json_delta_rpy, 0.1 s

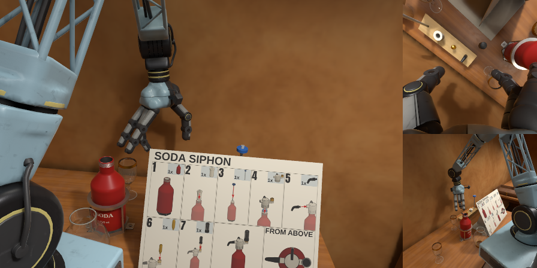R 633 -9 212, -5 -15 -99, -76 64 -6, 107, tips 0 -70 176, 30 125 157, 0 60 178, -30 125 157. Camera -153 -309 632, 88 22 -43, 27 -96 7

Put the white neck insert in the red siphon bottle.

{"arm": {"position": {"x": 6.2, "y": -23.6, "z": -13.4}, "rotation": {"roll": -2.9, "pitch": 0.9, "yaw": 6.2}, "grip": 0.59, "thumb": {"thumb_x": 0.0, "thumb_y": 2.1, "thumb_z": -0.1}, "middle": {"middle_x": 0.0, "middle_y": -4.2, "middle_z": -0.1}}}
